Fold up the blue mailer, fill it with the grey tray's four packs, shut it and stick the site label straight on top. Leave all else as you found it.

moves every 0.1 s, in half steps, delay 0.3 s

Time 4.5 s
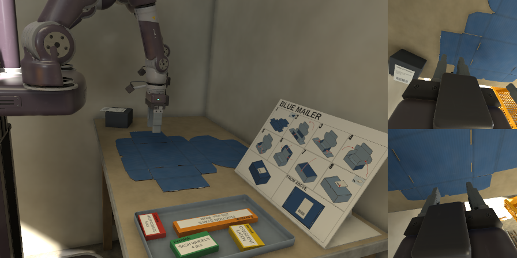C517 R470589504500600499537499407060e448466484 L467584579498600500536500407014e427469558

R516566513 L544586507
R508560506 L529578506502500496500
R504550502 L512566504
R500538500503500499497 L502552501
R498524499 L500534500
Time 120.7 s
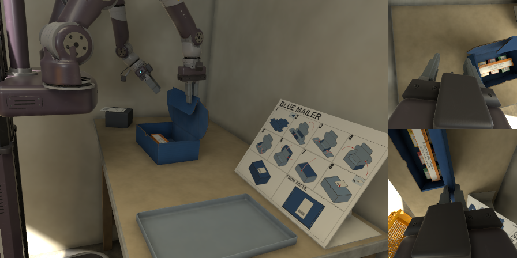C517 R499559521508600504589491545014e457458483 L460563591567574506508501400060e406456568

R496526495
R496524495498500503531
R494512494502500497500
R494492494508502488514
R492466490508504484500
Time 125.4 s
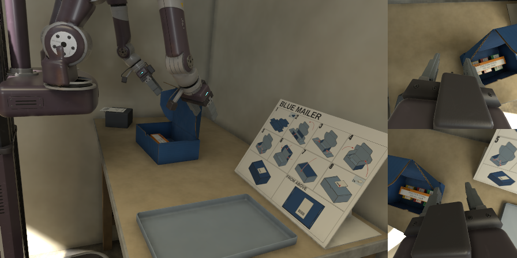C517 R508563491538575554581502441065e465455455 L462564579566575499500498400066e409456564

R503484547482418458500 L541486474544582487500
R499482547483416449500 L537482472551584483500
R492484542484416443500 L529484469556584479500
R486490536486420441489 L520490468557582477488
R481496526488428445500 L509498470552572478500
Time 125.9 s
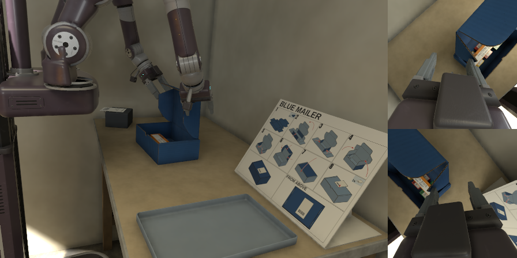C517 R506562503519576562596473504073e466456459 L471563569562576479440527424074e413456562

R479502515490440453474 L497504475545560481475
R472514499493462470500 L482514476529538488500
R468524484497482486470 L468524480513516494494
R461532475500494493500 L460530481506504494500
R456546472502500494496 L455536481503500492500
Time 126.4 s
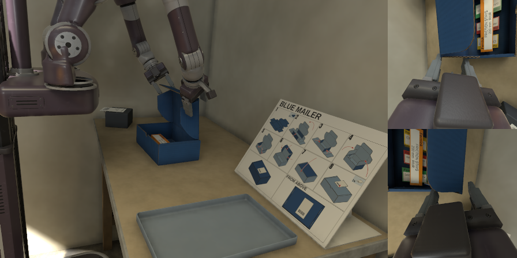C517 R501562510514576563548439563049e463457462 L473563562559577474420560498048e413457558

R456558472502504494500 L453544477504498490500
R458568473502504494500 L455548478505500492500
R458566473503502492500 L458550480506500490497
R462556478503502488500 L461548482506500490500
R474540486502500489500 L470538488506500494500
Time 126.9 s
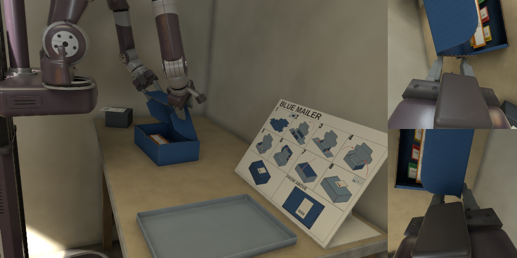C517 R491569504518573566541433562043e462463459 L463571557564573477425567502044e410464559

R480526490502500494500 L483522494504500498503
R495506492502502497500 L492498502501498498500
R501488491502506501504 L499480509499496497503
R513464487502512501500 L500462519496490500500
R518444483501516506510 L498450529493480500497
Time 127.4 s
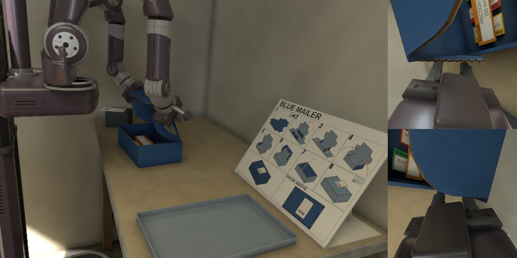C517 R486578500524569569536428560042e463471457 L456580554569569480430571506043e409471561

R516426482498522511500 L498458544482460498500
R510414485495528516510 L501474558473442494497
R494418506493530519500 L504484569466432490500
R476432530492530521505 L501486572461430487496
R456458555494526517500 L499494565458432485500
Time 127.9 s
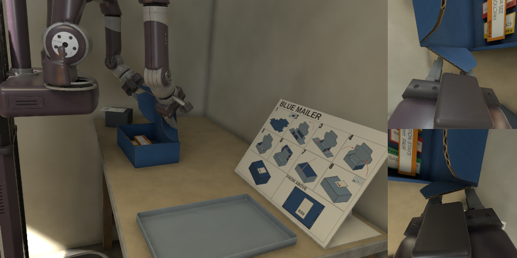C517 R489565496530571564548431554066e453456455 L456571563574567489432572483040e404464561

R442482572494520513505e447480535 L495502556455434485496
R436494578496516510500e461490539 L493506548454436483500
R438496574497514508504e468494539 L494508543455442481500
R447500564500512507500e476500534 L495508537461452482500
R458500551502510504500e486498534 L498506529470464483500e504512505
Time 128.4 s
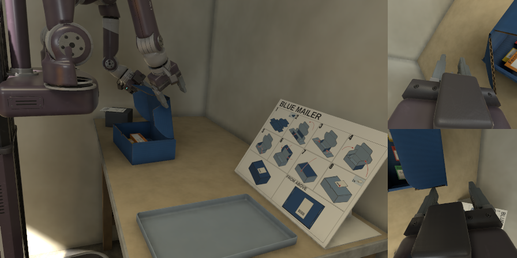C517 R478553510533580551570443544076e436445462 L456569581580557516476556421032e405468566

R475500532e494498520 L498504518483478489500e506514506
R490498515502504501500 L500502507493488496497
hold
R500498500
L499500497
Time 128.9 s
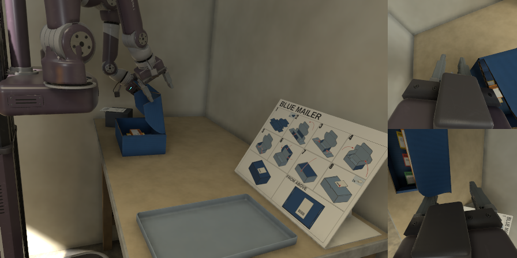C517 R469553521534581548574446539080e431445468 L455571588581553525506536407029e405471569

hold
hold
L500500500501500498500
hold
hold
hold
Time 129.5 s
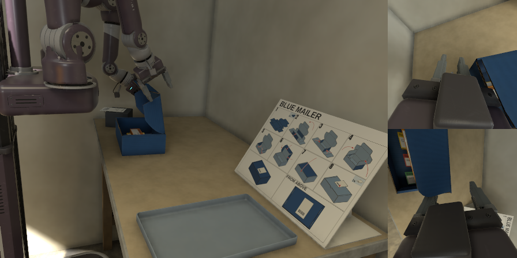C517 R469553521534581548575446539080e431445468 L455571587581553526506535407029e405471569

R510500473 L494496513
R520500446 L487492527
R532504421503504502500 L484490532
R542506408504512505495 L483490530
R552512415513530513500 L484490528
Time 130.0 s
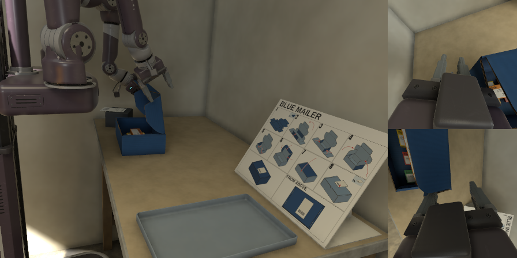C517 R471553514534581548575446538080e432444465 L453570592581553525506535407029e403471571

R561518430520548520491 L488492526
R565522442524558525500 L493496515
R568522449526562526487
R567522450528562527500
R566520449530560527495
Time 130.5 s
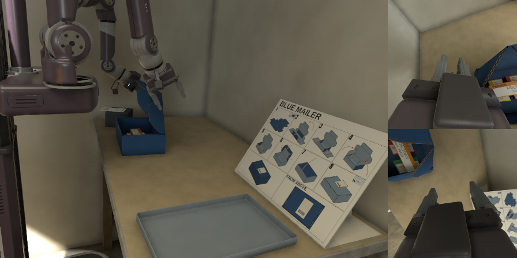C517 R486558496537579549590457500067e445446460 L450569598581553526506536407029e399470574

R566520449532560528500
R563520450532558525500
R554516456527550522500
R543512466523538517500
R526508478515524510500
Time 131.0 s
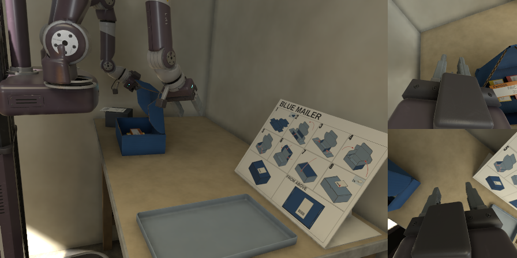C517 R504564484544576549583488445062e461452453 L451569598581553526506536407029e399470574

R511502490507512504497
hold
R499498497
hold
hold
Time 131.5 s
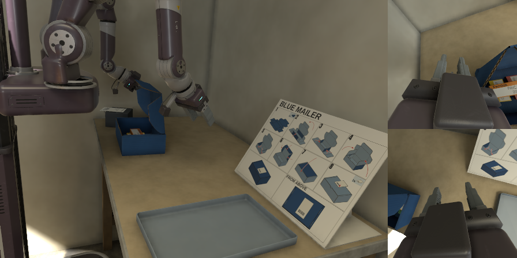C517 R509565480546574549574499432059e466455450 L450568597581553526506536407029e399470574

R498498499
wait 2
B498503499
B491512496
B481524491
B473534487
L487496506 B468541485
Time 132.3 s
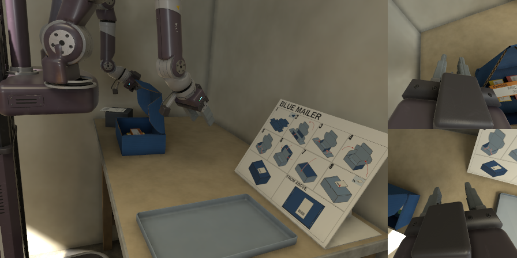C517 R507566480546574549573500432059e463455451 L450569598581553526506536407029e397470575

B466544485
B467543485
B472536487
B479526490
B489514495
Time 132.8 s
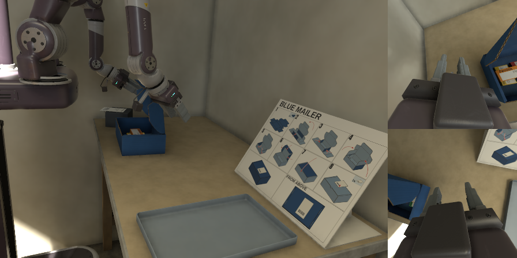C517 R481565486549574546570499428059e438455458 L430568607582553521501536407029e378470586

hold
hold
hold
hold
hold
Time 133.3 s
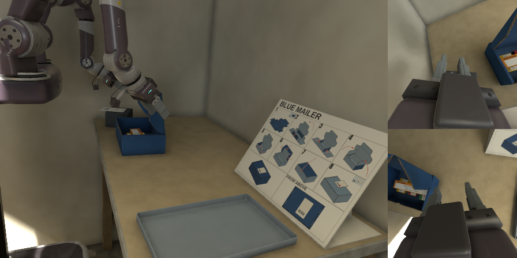C517 R474565487549574545568499427059e429456461 L425568609583553520499536407029e372469590

hold
hold
hold
R500500516500490500503 L523496478487510511514
R497500535499482502505 L543492457473522522528
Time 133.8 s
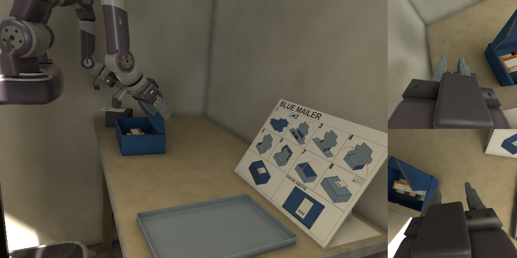C517 R474565488549574545568499427059e429455461 L425568609583553520499536407029e372470590

R497500544499480502500 L553490447467528528500
R498500542499480502500 L553490447468528530509
R499498536500480500500 L546492457473524529500
R498498529500484500500 L534492466481518524500
R498498517500490500500 L520494479490510515500
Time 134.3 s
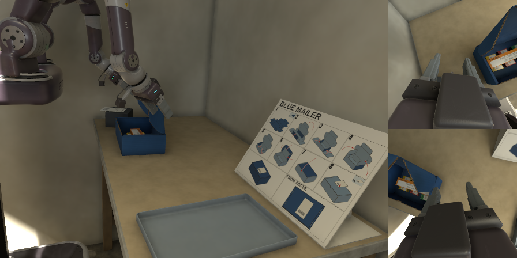C517 R474565495543575550577499436064e431456465 L435567601574567497481517403066e378462586

R496498507 L507496490
L500498496497502501500
hold
L498498499
hold
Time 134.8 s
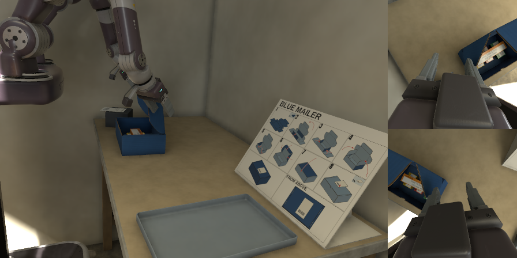C517 R474565500537576554583499444064e431456467 L441566595562576480469501405066e383460585

R496500500 L496498498
R486500506 L491500491
R476500515500498500503 L484500483501500498503
R476496523497490496500 L487498468505508498500
R485492528495480493508 L499496456510520498505
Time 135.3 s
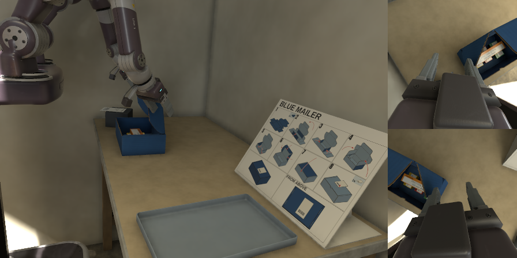C517 R473566501537576554583499444064e431456467 L441566594562576480469501405066e383460585

R496488532490460481500 L516490458520542493500
R507486538484438471500 L527484467530562487500
R507482542480426462500 L530480469540572481500
R503480545479424455500 L530480466545576476500
R498482542479422450500 L523482465548578474500
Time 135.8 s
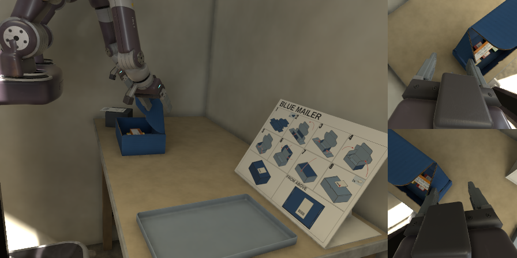C517 R471564509531576558594484471074e430455471 L443565585560576474443517419074e384459581

R494486537478422447488 L516488466549578472488
R490492527479428450500 L507492470546570473500
R484496517482440457487 L499498477541560474478
R474510502490462472500 L482512483526538485500
R466524491496484486493 L466526486513516493494
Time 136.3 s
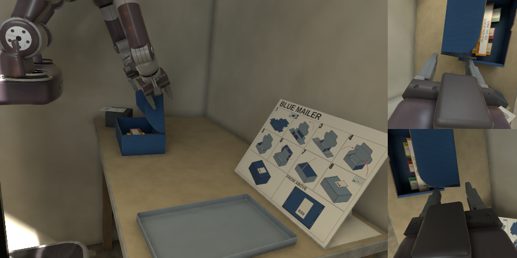C517 R470560520522577560567443548050e427455475 L449561577555576466418557496050e386458576

R458540484500496491500 L455540487506504494500
R455542483502500492500 L453546486504500493500
R473530488 L471538491
R491510495 L490514497
R498500499
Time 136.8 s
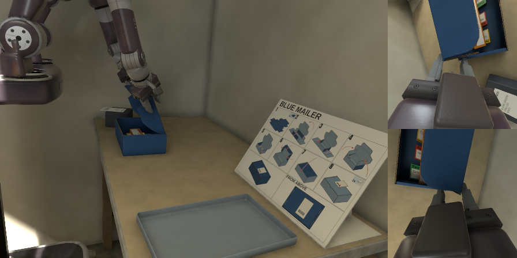C517 R461568517525575561552437557042e426459475 L440568573557575467424564513043e383462576

hold
R496498498 L495502497
R493506496501498498500 L489508494499498497500
R488516493503498495497 L482518491500498496497
R480526491505498491500 L474530489504498493500
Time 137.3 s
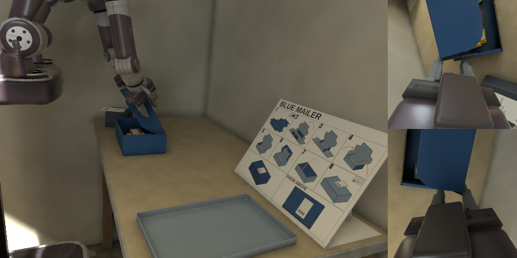C517 R460569517525575561552437557042e426460475 L439570573557575467424564513043e383463576

R475534491506500489500 L470538488505498491500
R474536489504500488500 L471540491503498490500
R477536488503500490500 L474540493502498492500
R482528491501500494500 L480532496504500493500
R488516493502500496504 L486520497503500495503
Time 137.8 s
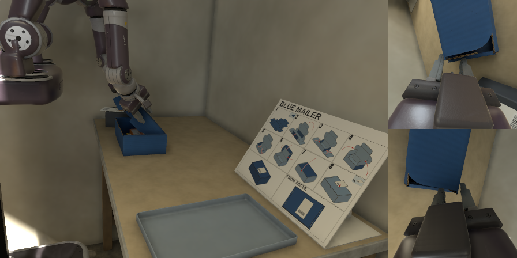C517 R455577515529571564547431555039e428468474 L434577571563571469429569513040e382470577

R495496493502502496500 L491500504501498498500
R501478489504504497505 L492480511498496499505
R508458481504510502500 L493458521497490501500
R513438475502516505509 L497446530495480502496
R512418477499520511500 L503454545484460500500
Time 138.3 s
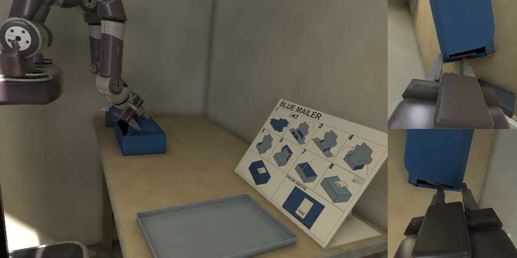C517 R454578512534568565545428553045e429471473 L430579572567568471432572512047e380473579

R508404481497524514510 L510470558471442498497
R500398496495528518500 L512478566464432494500
R492408514493528521506 L513482568461428493496
R474446549494524520500 L510490558457430491500
R456484581496520516506 L508500545454432489497
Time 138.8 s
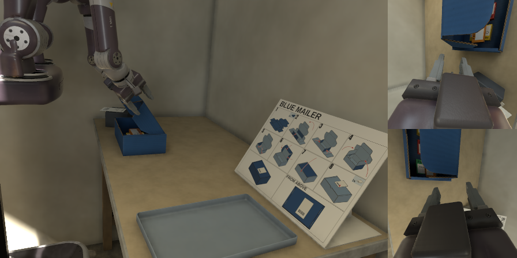C517 R456557507539573557561434544064e413450469 L432570584576564487435571472040e375466579

R448502597498518512500 L505506537454436489500
R446506596499516511504e469508545 L504508534455440487497
R450506580500512509500e483506545 L504506527462450486500
R461504563500510504500e490504540 L503504520471462487500
R476502537 L501502512482476491500
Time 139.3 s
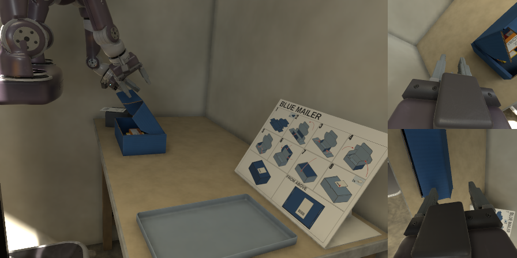C517 R444552529538581545578446531080e399445478 L434570597582555512481547414030e378470581

R487500516 L498500504493490496500
R495498504502500501500
R497498501
L499498497
hold
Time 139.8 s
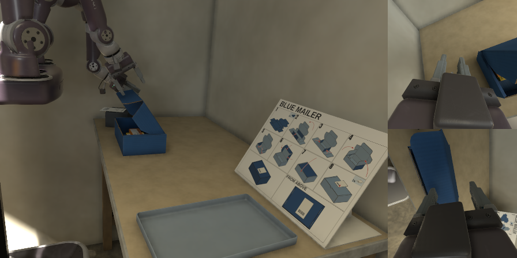C517 R441552536539581544580447528080e397445484 L435571600583553518497538407030e379472582

R498500499
R495512502499498497500 L499498497500498500500
R492526502
R498536504 L498498499500500500500
R509538505501500498496
R514536503
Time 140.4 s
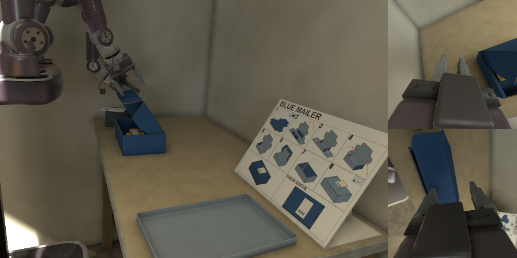C517 R440556537539581544579446529080e398447487 L435571599583553519497538407030e379472581

R516532504501500498487
R512528502
R509526500499500497488
R497524496500500496500 L499498497
R488524493498502495500
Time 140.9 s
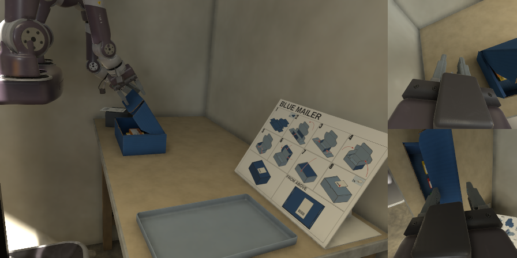C517 R443565539540581544579445529054e405454493 L435571600583553519497538407030e379472582

R483522493499502493500
R481522492500502491500
R480528491500504487500
R480534491499506486497
R482536491499504486500
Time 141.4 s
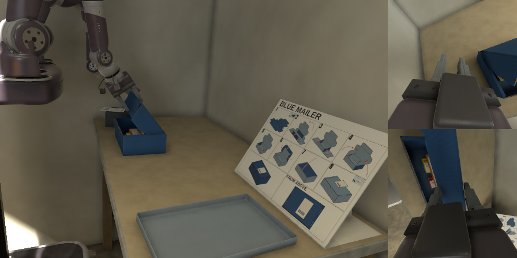C517 R441571538545579543576441528054e405459498 L435571600583553519497538407030e379472581

R484536491499504486500
R488534493499504486500
R489530494499504488500
R493522496501502494500
R493516496502502496500
